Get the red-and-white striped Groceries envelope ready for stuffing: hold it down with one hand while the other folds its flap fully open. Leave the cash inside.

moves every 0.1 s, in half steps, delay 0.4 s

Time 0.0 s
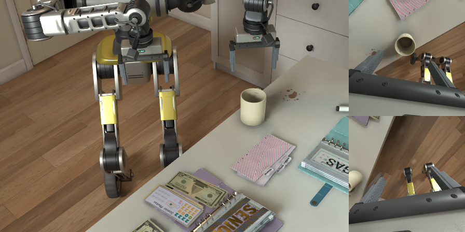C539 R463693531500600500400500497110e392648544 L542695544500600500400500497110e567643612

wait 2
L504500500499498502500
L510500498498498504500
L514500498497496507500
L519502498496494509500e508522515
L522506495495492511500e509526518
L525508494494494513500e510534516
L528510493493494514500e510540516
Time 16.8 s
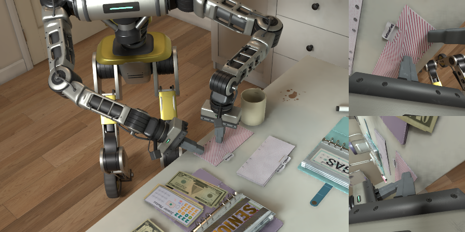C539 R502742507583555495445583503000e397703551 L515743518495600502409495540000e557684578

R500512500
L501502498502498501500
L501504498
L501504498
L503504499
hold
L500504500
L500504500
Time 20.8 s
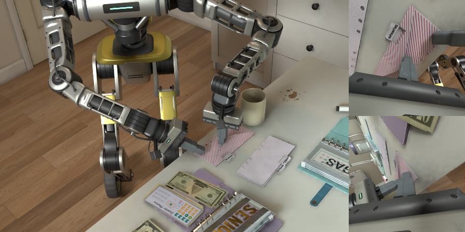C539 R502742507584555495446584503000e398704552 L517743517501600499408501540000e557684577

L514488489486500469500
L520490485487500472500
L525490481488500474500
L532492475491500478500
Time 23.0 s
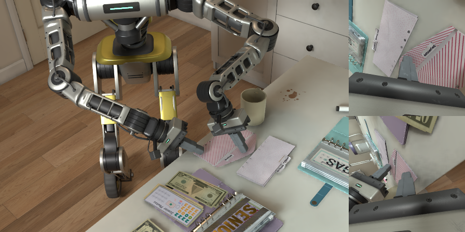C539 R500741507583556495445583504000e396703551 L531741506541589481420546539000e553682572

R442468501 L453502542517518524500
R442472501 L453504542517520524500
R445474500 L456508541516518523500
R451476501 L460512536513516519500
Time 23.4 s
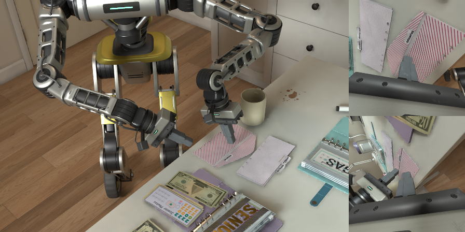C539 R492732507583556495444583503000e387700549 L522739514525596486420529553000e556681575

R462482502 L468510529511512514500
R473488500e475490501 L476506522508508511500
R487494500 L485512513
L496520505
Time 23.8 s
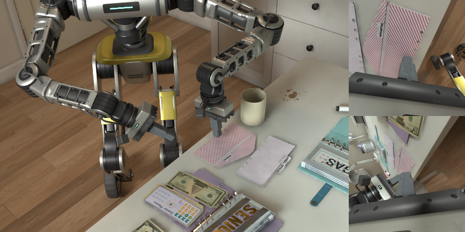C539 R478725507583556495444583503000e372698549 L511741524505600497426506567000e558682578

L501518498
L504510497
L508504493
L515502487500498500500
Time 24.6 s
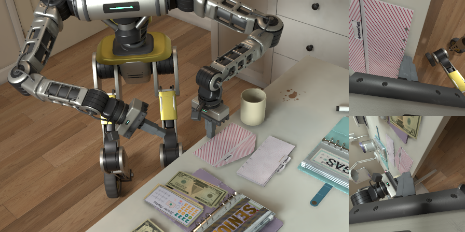C539 R474723508583556495444583503000e368696549 L509745526500600501429500570000e557684579

L521502484498498499500
L515502487
hold
hold
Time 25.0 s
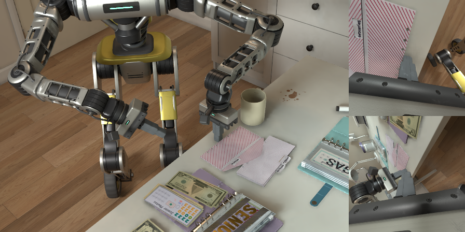C539 R474723508583556495444583503000e368696549 L515745521500600501428499569000e558683578

L495492506
L488480512
L481458516
L481438516500500500540e505472498
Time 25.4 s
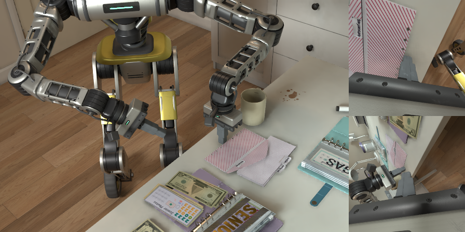C539 R474723508583556495444583503000e368696549 L517745519500600500427500569000e558683578

L485422513
L488416512502500501540
L491422509502500501540
L493434505501500498531
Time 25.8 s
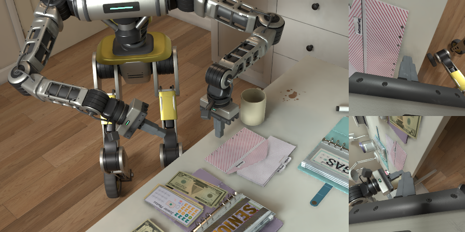C539 R474724508583556495444583503000e368697549 L514736522500600500427500569009e559680579

L496460503
hold
hold
hold
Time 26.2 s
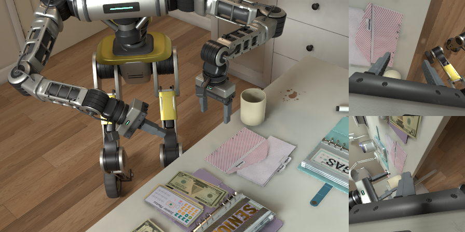C539 R474723508583556495444583503000e368697549 L512721524500600500427500569080e559675578

R496492500500500500540
R489482499500500500540
R485472499500500500540
R486470502500500500540
R488474501500500500531
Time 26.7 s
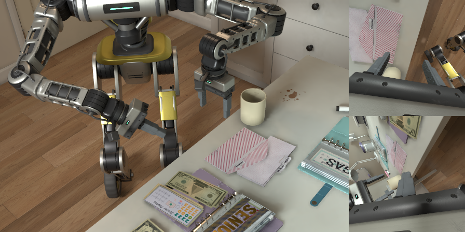C539 R474723508583556495444583503000e368696549 L512717524501600500427500568080e559674577

R490482502
R496490500
R498496499
hold
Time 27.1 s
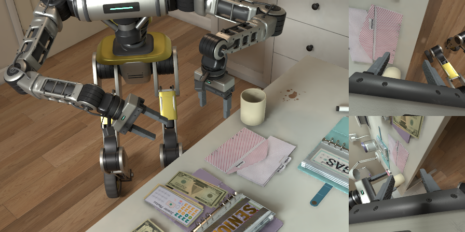C539 R471718508583556495444583503080e365694549 L512717524501600500427500568080e559674577

hold
hold
hold
hold
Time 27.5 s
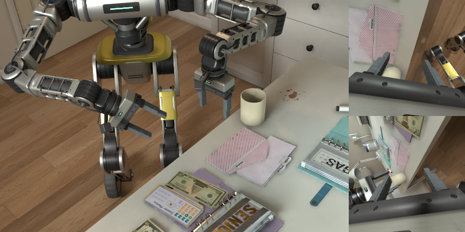C539 R470716508583556495444583503080e364693549 L512717524501600500427500568080e559674577

hold
hold
hold
hold
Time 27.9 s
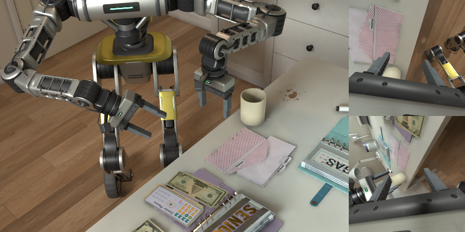C539 R470716508583556495444583503080e364693549 L512717524501600500427500568080e559674577

hold
hold
hold
hold
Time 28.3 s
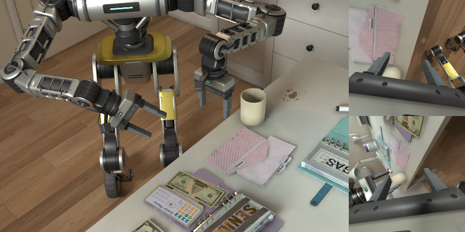C539 R470716508583556495444583503080e364693549 L512717524501600500427500568080e559674577

done
